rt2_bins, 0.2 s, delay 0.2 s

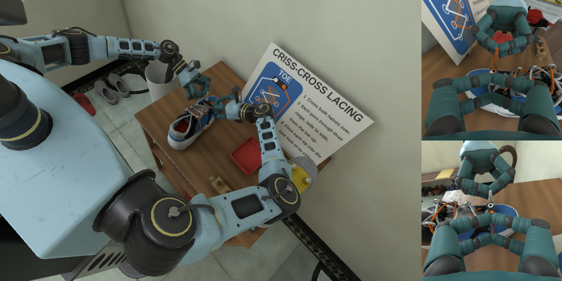R 531 -30 96, 2 84 -54, 98 -12 -16, 0, tips 19 -5 109, 19 6 109, -19 5 109, -19 -5 109. L 534 26 92, 4 -88 -48, -98 -13 15, 0, tips 19 5 108, 19 -6 109, -19 -5 108, -19 5 108. Base. Camera 87 -280 820, 38 21 -90, 63 -77 9

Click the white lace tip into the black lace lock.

0 128 128 128 128 128 128 255 128 128 128 128 128 128 128 128 128 128 128 128 128 128 126 128 128 128 255 128 128 128 128 128 128 128 128 128 128 128 128 128 128 128
